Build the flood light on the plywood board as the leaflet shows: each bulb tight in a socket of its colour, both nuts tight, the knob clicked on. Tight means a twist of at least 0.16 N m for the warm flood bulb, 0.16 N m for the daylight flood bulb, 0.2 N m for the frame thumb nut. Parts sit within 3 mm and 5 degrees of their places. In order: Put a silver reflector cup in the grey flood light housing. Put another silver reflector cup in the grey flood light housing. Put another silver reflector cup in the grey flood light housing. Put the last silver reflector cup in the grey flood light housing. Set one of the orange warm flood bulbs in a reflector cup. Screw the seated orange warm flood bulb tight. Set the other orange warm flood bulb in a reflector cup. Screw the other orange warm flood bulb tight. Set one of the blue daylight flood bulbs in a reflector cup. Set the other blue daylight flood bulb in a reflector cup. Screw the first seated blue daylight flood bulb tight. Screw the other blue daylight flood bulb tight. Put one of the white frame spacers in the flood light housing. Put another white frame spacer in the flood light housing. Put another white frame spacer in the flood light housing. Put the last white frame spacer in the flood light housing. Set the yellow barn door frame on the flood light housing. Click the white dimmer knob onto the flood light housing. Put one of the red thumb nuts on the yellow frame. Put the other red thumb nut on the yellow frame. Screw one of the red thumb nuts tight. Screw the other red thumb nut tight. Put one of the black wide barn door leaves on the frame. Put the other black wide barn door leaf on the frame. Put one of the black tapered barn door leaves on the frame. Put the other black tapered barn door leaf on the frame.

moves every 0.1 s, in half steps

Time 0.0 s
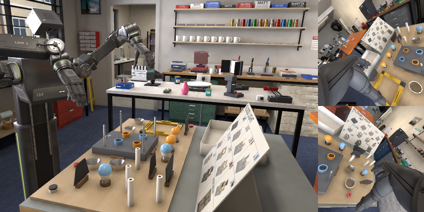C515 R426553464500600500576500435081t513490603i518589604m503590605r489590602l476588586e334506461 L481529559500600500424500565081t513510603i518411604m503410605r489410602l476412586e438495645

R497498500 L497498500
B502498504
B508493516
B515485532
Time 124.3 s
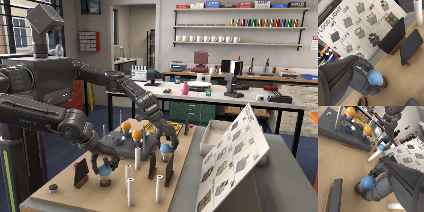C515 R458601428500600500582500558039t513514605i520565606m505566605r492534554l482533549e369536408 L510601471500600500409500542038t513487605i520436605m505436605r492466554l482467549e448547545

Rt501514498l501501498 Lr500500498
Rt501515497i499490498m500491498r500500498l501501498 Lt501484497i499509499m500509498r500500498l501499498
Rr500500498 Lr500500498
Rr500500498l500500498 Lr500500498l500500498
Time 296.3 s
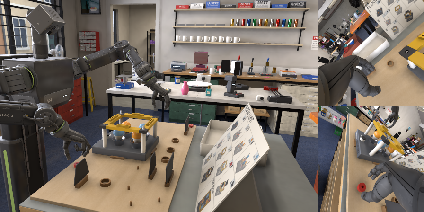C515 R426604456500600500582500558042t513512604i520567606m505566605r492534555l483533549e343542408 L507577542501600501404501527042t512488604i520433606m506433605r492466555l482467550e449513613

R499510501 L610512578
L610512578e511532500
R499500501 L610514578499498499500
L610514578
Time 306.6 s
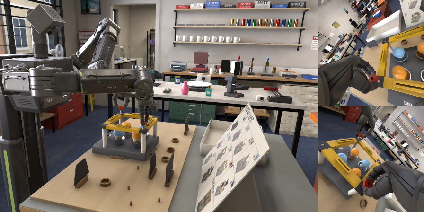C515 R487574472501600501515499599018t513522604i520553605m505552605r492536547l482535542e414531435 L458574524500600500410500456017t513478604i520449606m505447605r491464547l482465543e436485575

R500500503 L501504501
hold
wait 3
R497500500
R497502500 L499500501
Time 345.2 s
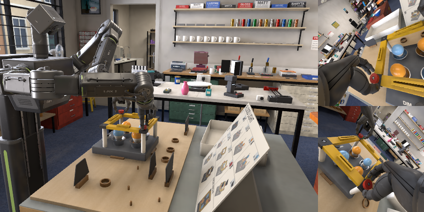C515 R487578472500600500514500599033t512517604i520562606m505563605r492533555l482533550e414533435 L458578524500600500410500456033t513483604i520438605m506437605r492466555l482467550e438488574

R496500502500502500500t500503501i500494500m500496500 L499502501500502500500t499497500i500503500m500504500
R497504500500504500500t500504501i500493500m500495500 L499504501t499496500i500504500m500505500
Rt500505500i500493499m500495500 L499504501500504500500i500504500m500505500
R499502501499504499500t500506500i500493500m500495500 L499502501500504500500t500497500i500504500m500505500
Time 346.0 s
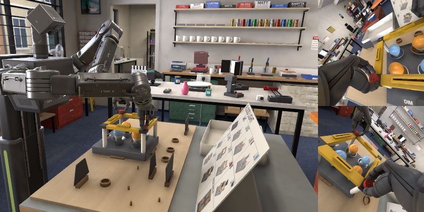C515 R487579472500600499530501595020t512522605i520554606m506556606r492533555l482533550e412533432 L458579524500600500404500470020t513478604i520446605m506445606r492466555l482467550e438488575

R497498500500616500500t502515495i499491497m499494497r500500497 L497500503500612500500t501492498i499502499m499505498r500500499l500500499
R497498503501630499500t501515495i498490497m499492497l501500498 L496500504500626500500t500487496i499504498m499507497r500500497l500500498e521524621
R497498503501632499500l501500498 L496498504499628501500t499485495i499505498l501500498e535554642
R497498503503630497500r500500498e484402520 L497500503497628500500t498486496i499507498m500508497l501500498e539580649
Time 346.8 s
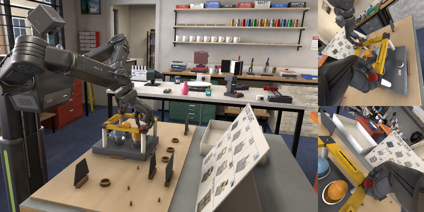C515 R487579472499600500598501480018t512524604i520554606m505556605r492533550l482533546e405511432 L458579524500600502457498590018t514475604i520445605m505445605r492466551l483467546e445503612

R497498500498624496500 L501498501496618499500t497489497r499500498l500500498e529606549
R497498500499628499500e564484590 L501498501496622502500
R497498500499632501500i498490497r500501498l500501498e566478611 L501500501497628503500
R497498500499634501500e565482626 L500500500497630503500r500499498l500499499
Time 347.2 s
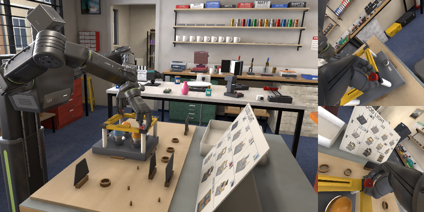C515 R487579472500600501559501420018t513524604i520554606m505555605r492534548l482535544e414507446 L458579525501600502525498597018t514476604i520445605m505445605r491466549l482467544e450520617

R497496503497608500500 L499500501497632503500
R497496503497566500500e531498567 L499498501497632503500e534544420
Rt499514496r499501500 L499498499497606503500
L497498497497566503500
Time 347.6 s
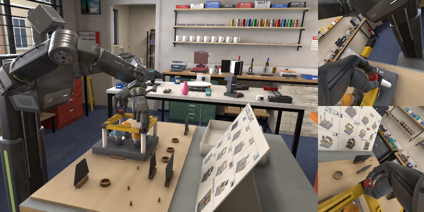C515 R488579472500600500525500403018t512524604i520553606m505555605r492535547l482535543e420506459 L458579525500600500580500560018t513476604i520445605m505445605r492465548l482466544e456528607

hold
L497498500
Rt501514496r500501499 Lt497488496r500499499l500499499
hold
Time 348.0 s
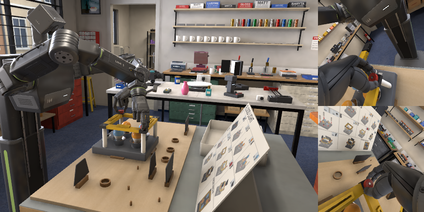C515 R488579472500600500524500403018t512524604i520553606m505555605r491535547l482535543e420506460 L458579525499600499584501554018t513476604i520446605m505445605r492465547l482466543e456529605

Rt500510497i499493498m500495498 Lt498492498i500504499m500507498
Rt500503499i500498499m500499499r500500501 L499498499501498499500t500497500i500501500m500502500r500501500l500501501
R496496502500486500500t500499500i500501500m500501500r500499501 L499496499501488499500t501500500i500499500m500499500r500501501l500501501
R496490502500448500500t500499500i500501500m500501500 L499492499501452499500t501501500i500498500m500499500e488484533
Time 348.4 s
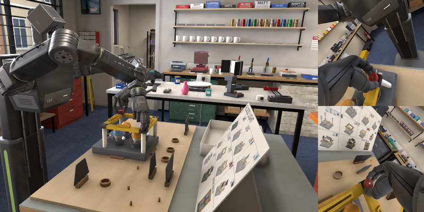C515 R487579472500600500528500404021t512523604i521555606m505557605r492535548l482535543e420506460 L458579525500600500582500557020t513477604i520445605m505443606r492466548l482466544e456529605

R497486500501408499500t500498500i499502500m500502500 L497488500500412500500t500502500i500498500m500498500e477472560
R494488500503380500500t500498500i499502500m500502500e443496403 L497488500500384500500t500503500i500498500m500498500e467458573
R494492500503368500500t500494500i500508500m500506500r500500501l500500501e439532378 L497490500500374500500t500505500i499495500m500495499r500500501l501500501e461444568
R494496500501366499500r500498502l500499503e439550378 L497494500497372500500t500505500i499495500m500495499l501501502e458424548
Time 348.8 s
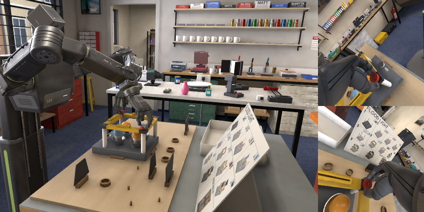C515 R487577472499600500574501433027t512520604i520558606m505559606r492535548l482535543e412504446 L459578525501600501541498591026t513480604i520441605m505441606r492466548l482466544e452522615

R499498499501368499500t500496500i500505499m500503500r500499505 L497496497497374500500m500497499r500500504l501501504
R497498497500374497500t500499500i500501499l501498504 L496496499497380500500i500499500e462402497
R497498497501380499500r500500503l500500503 L492496500497386500500e480442489
R499496499503378497500r500500502 L493496502497386500500r500500502l500500501e498478479
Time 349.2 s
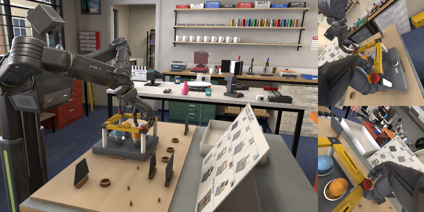C515 R487577472498600499600502508034t512516604i520562605m505562605r492533553l482534548e404512431 L458577525499600502465498594033t513483604i520438605m505438605r492466552l482467548e445508617

R500496500503374497500r500500502l500500501 L497496500497380497500l500500502
R501498499503368497500l500500501 L503496497497372497500r500500502
R501498499503366497500 L501496496498368496500e515464399
R500502497504364498500r500500501l500500501 L498498496498368496500r500500502l500500501e501442373
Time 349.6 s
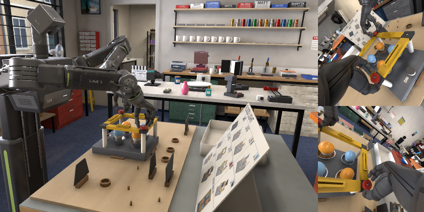C515 R487577472499600497575503566034t512516604i520562605m505562605r492533554l482534549e404525426 L458577525498600500417498555033t513483604i520438605m505438605r492466554l482467549e448506608

R497504500507362498500e571562553 L497498497501368496500e473410347
R497504503507388498500l501499501 L499500501501368496500e446398332
L500502503503368497500e440420338
R496500504503470500500 L499502504503394497500e452452376
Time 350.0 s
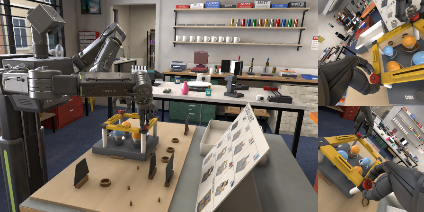C515 R487578472500600500517500599034t512516604i520562605m505562605r492533555l482533550e413533433 L458578524499600499403499475033t513483604i520438605m505438605r492466555l482467550e442491583

L497500503503434497500
hold
hold
hold
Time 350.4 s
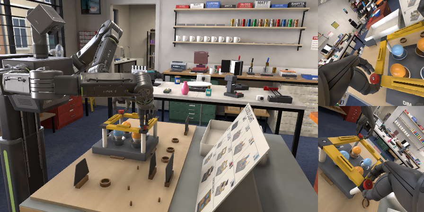C515 R487578472500600501515499599034t512516604i520562605m505562605r492533555l482533550e414533434 L458578524500600500410500456033t513483604i520438605m505438605r492466555l482467550e439488574

hold
R499500501499502499500t500503500i500498500m501496500 L497502500t500497500i500503500m500503500
R497502500t500505500i500496500m501495500 L497504500500502500500t500495500i500505500m500505500
R499504501500504500500m500495500 L499504501500504500500i500505500
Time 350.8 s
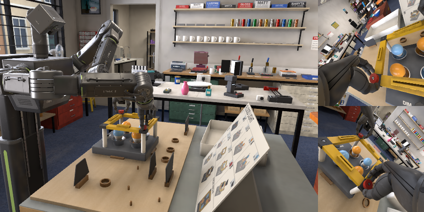C515 R487578472500600500515500599027t512519604i520560605m506558606r492533555l482533550e414533434 L458578524500600500410500457026t513480604i520441605m505441605r492466555l482467550e439488574

R497502503500504500500t500504500i500496500m500494500 Lt500496500i500505500m500505500
R497500503500504500500t500504500i500496500m500494500 L497500503500504500500t500496500i500505500m500505500
R497498503500512500500t500499500i500496500m500494500 L497500503500510500500t500501500i500505500m500505500
R499498501500546500500i500496500m500499499 L499500501500544500500m500505500
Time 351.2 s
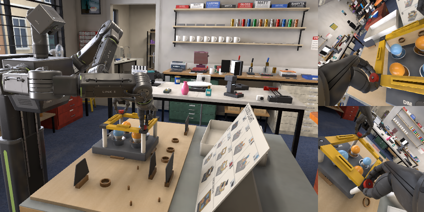C515 R487579472500600500520500598022t512520605i520555605m505554606r492533555l482533550e413533434 L458579524500600500408500461021t513479605i520445606m505445605r492466555l482467550e439489574

R499500501499586499500i500496500e450470456 L499500501500584500500t500496499i500502499m500501499e507498566
R497498500499616499500i500496500 L497498503500614500500t500488498i499504499m500502499r500500499l500500499
R496498502501630499500t501505499i499499500m500496499 L493498502499626499500t501483496i499506498m500503498r500500497l501500498e521524621
R496496502503632497500t501511498i498497499m500492498r500501498l500500499 L496498502497626500500i499507498m500505498e533556640
